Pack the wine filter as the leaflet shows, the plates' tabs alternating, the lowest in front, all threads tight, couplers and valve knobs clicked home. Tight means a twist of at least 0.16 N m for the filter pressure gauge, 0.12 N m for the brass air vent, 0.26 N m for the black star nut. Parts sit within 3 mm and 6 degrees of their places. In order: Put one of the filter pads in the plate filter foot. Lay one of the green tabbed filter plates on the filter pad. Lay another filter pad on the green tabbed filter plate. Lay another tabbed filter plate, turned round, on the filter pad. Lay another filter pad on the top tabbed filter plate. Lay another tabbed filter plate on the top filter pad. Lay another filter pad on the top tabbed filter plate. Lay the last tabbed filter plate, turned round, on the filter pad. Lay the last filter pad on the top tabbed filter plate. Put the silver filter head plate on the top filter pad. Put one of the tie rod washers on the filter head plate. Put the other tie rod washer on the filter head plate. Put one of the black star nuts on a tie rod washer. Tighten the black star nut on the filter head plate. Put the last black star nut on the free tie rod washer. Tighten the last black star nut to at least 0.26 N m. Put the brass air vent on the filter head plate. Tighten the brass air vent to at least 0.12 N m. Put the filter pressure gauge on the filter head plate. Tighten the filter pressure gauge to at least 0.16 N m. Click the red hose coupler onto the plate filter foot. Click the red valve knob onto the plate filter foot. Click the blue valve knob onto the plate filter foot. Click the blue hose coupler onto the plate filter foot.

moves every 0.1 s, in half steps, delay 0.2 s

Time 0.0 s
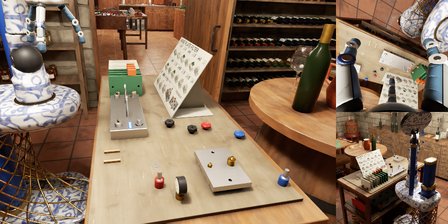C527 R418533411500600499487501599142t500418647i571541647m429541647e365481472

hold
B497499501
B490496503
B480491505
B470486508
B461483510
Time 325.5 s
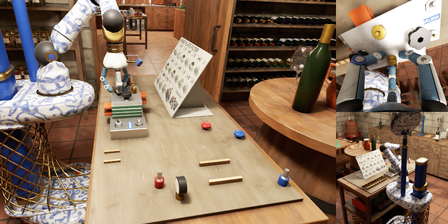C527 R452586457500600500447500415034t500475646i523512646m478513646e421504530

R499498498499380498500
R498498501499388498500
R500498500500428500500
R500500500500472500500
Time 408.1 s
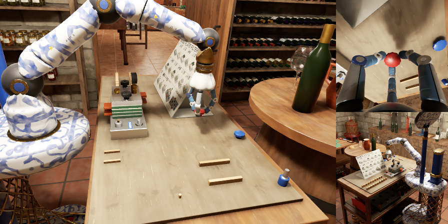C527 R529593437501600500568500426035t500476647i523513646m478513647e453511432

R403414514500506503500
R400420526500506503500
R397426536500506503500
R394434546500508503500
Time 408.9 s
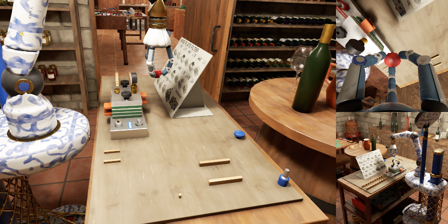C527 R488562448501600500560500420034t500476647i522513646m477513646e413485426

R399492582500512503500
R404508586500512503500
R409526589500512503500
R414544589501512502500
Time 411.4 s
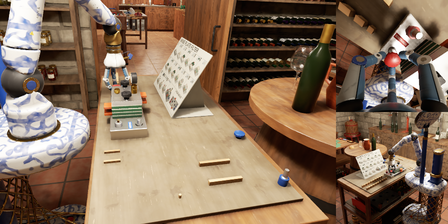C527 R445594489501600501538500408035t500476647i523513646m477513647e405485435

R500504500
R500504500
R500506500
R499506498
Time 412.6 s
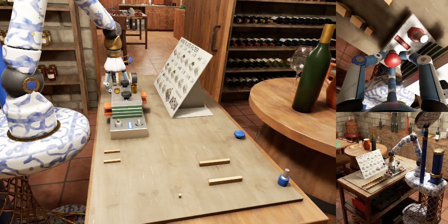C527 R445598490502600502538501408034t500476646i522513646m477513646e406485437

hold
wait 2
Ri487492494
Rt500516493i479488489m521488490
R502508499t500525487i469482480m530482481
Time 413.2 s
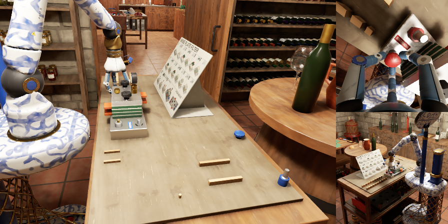C527 R445598490502600501538501408034t500476646i522513646m478513646e406485437

R502516499t500524488i471483482m529483482
R502522499t500520491i476486487m525486487
R502526499t500522489i473484484m527484485
R502526499497498500500t500524487i471483482m531482481
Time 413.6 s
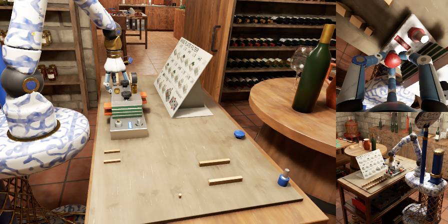C527 R445599490502600502538501408033t500477646i522513645m478513646e407486438

Rt500525487i469482481m532482480
R503516500498500501500
R502508499
R502500499
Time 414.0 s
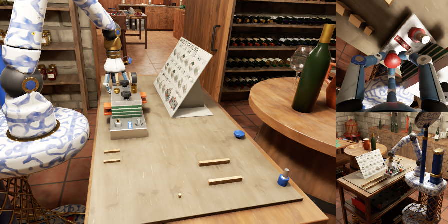C527 R445599490502600501539500408032t500477645i521513645m478512645e407486438

R502496499
R503494500
hold
hold
R500500500
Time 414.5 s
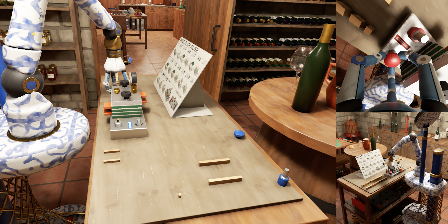C527 R445599490502600501539500408033t500477646i521513646m478512646e407486438

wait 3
Rt500522489i473484484m528484483
Rt500510496i488493495m513493495
Rt500499500i500500501m500500501
Rt500499500i501500500m499500500
Rt500498500i501501500m499501500
Ri501501499m499501499
Rt500496500i503502500m497502500
Rt500491500i508504500m493504500
Ri507503500
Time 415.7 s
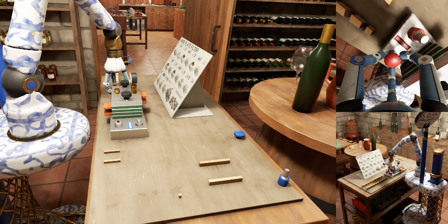C527 R445599490502600501539500408039t500474646i524514646m475514646e407486438

Rm496503500
R500498500m499501500
R502484499
R503466500
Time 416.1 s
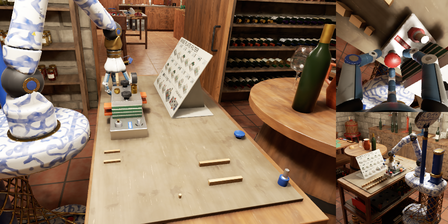C527 R445599490502600501539500408054t500465646i531518646m469518646e407486438

R516458505497504502500t500499501i500500501
R533460511495508506500
R559456516491514512500
R581446512487518517500
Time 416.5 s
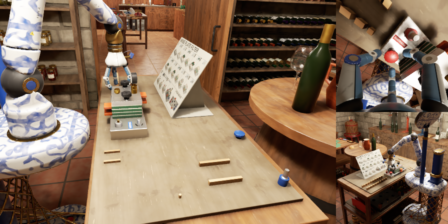C527 R447592490501600500537499407055t500465646i531518646m469518646e406485436

R598444498487520520500
R609448476487518517500
R609460452490514513500
R604474428
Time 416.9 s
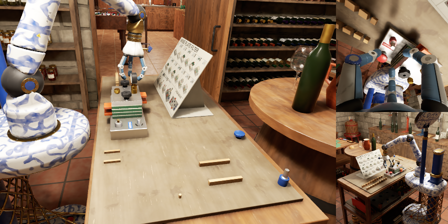C527 R464581491489599492525495403055t500464647i531518647m469518646e415489442

R591492411500500500500
R580504396504494495500
R565516390507490490500
R556522384509486486500
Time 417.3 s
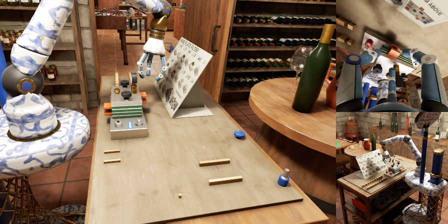C527 R485577475485598490522494403055t500464647i531518647m469518646e426494443

R548528383511484484500
R545532382511484484500
R539532391509486486500
R533526406506488488500
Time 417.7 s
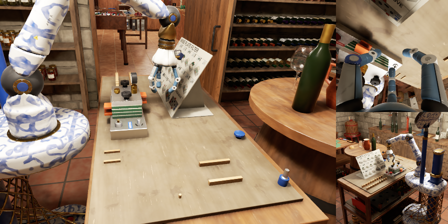C527 R497582452494600496531498405055t500464647i531518647m469518646e427492433

R528518430504492492500
R522512452502496496500
R514504475
R506500491
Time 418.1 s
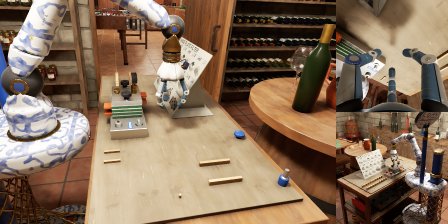C527 R504587434501600501538500408055t500464647i531518647m469518646e429491426

hold
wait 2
B500498500
B499492500
B499485500
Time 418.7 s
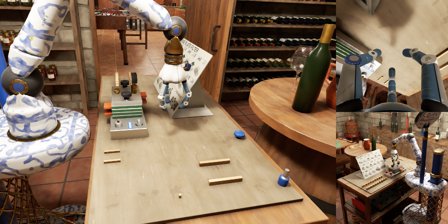C527 R505587432502600501539500408055t500464647i531518647m469518646e430492425

B499479500
B498473500
B497467500
B497461499
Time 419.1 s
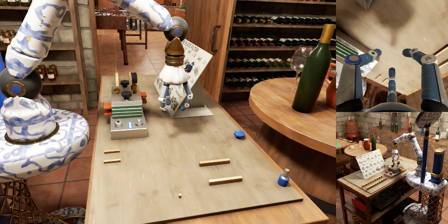C527 R506587426502600501539500408055t500464647i531518647m469518646e431492420

B497455499
B497451500
B496447500
B496444499
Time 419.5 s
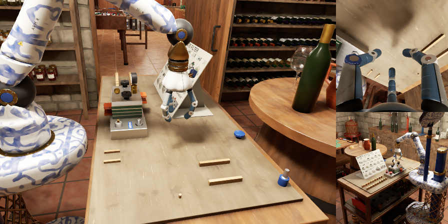C527 R508587411502600500538500408055t500464647i531518647m469518646e433492404

B496441499
B496440500
B495439500
B495438499
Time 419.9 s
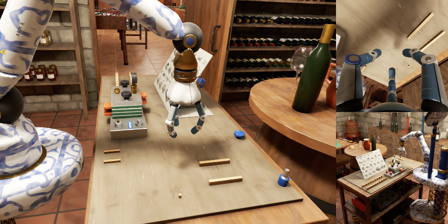C527 R512587388502600501538500408055t500464647i531518647m469518646e437492381

B496439499
B496440500
B496442500
B496445499
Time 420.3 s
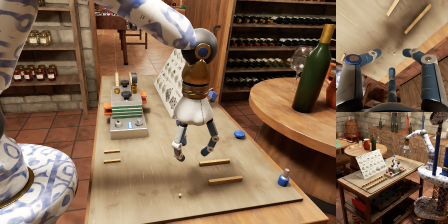C527 R516587362502600501538500408055t500464647i531518647m469518646e441492355

B496449499
B497453500
B497458500
B497463500
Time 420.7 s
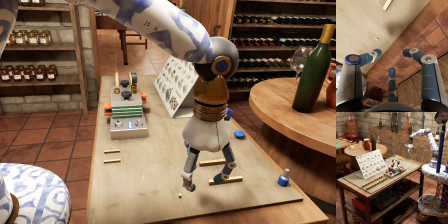C527 R520587339502600501538500408055t500464647i531518647m469518646e445492333

B498469499
B498475500
B499482500
B499488500
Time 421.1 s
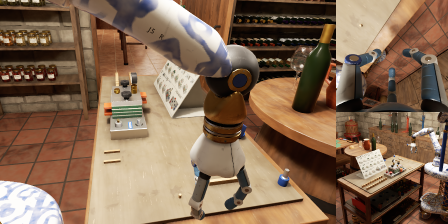C527 R522587323502600501538500407055t500464647i531518647m469518646e447492317

hold
B500497503
B500496509
B500492517
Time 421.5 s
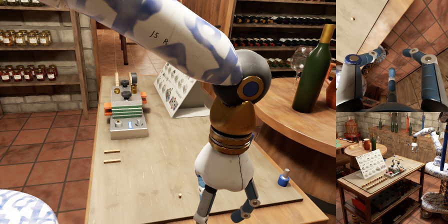C527 R523587318502600501538500407055t500464647i531518647m469518646e448492311

B500489524
B501485531
B501482537
B501478544
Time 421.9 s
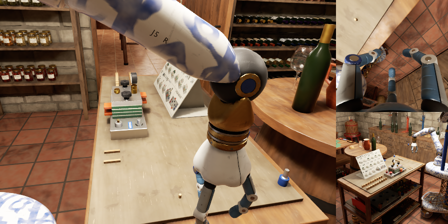C527 R522587321502600501542500409055t500464647i531518647m469518646e448492311

B501475550
B501472556
B502470561
B502467567
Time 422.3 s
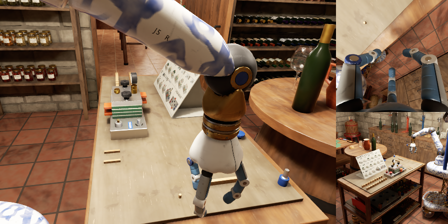C527 R521587328502600501553500415055t500464647i531518647m469518646e449492309

B502465571
B502463575
B503461579
B503459582
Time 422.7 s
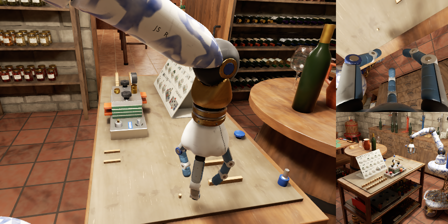C527 R518587339501600501568500427055t500464647i531518647m469518646e450492307

B503458584
B503458586
B504457588
B504456588
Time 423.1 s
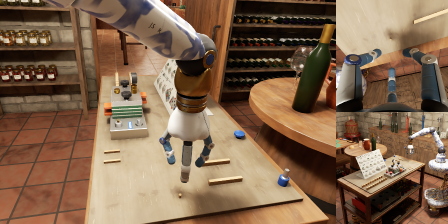C527 R510587351501600501583500444055t500464647i531518647m469518646e452492304

B504456588
B503457588
B503458587
B503458585
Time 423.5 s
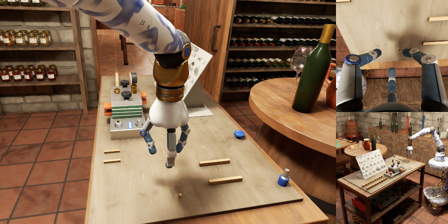C527 R500587362501600502595500467055t500464647i531518647m469518646e455492302

B503459583
B503460580
B503462577
B503464573
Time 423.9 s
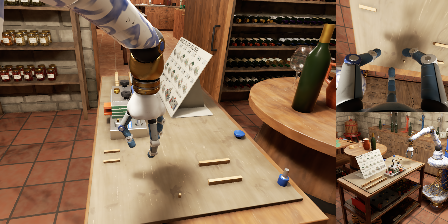C527 R487587370500600502600500492055t500464647i531518647m469518646e458492300

B502466568
B501468563
B501471558
B502474553
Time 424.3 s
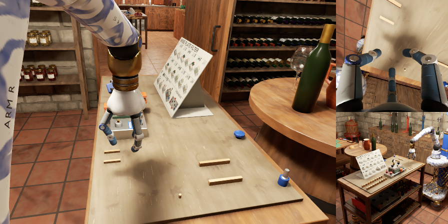C527 R474587374500600502599500513055t500464647i531518647m469518646e461492300

B501477547
B501480541
B500483534
B500487527
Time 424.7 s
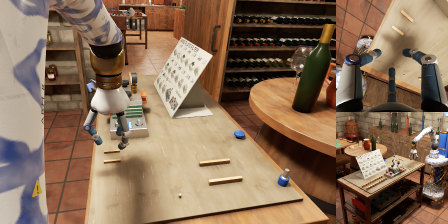C527 R465587375500600502596500528055t500464647i531518647m469518646e464492300

B500490520
B501494513
B500497506
B500495501
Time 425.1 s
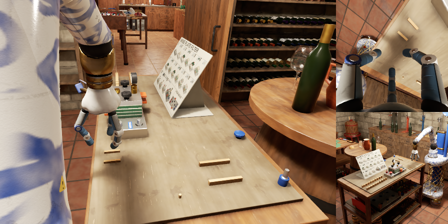C527 R460587375500600502593500536055t500464647i531518647m469518646e465492300

B500488499
B500478499
B500469500
B500461500
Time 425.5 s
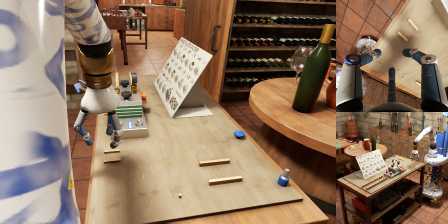C527 R461587375500600502593500537055t500464647i531518647m469518646e467492301

B500454500
B500447500
B500443500
B500440499
